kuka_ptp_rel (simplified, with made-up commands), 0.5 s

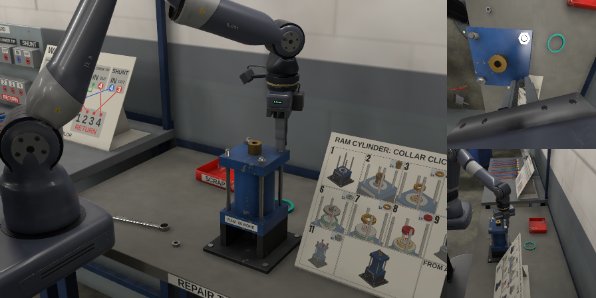R joints 40 38 73 0 69 31, 448 -324 250, 0 0 -100, 94 34 0, 17. Torso joints 561. Base. Camera -528 -850 665, 77 53 -36, 57 -82 -2

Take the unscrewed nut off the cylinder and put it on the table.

PTP_REL {A1 0.11, A2 -0.28, A3 0.22, A4 0.32, A5 -0.29, A6 -56.55}
GRIP(11.6)
